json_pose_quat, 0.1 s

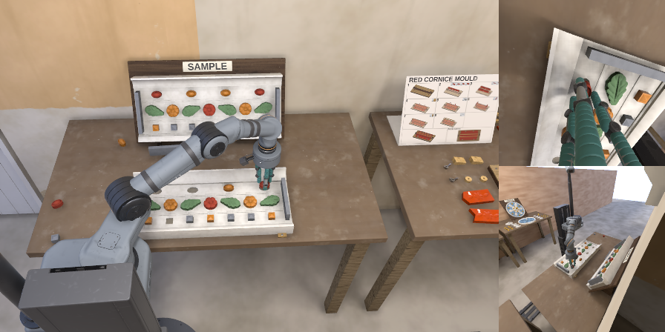R 462 -489 62, 0 0 -100, -53 -85 0, 31. Base. Camera -503 -326 1314, 64 -7 -76, -9 -100 2
{"arm": {"position": [0.462, -0.489, 0.062], "rotation": [0.000, 0.962, -0.274, 0.001], "gripper": 0.031}, "base": [0.000, 0.000, 0.000]}

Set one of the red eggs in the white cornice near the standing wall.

{"arm": {"position": [0.462, -0.489, 0.059], "rotation": [0.001, 0.961, -0.276, -0.001], "gripper": 0.022}}
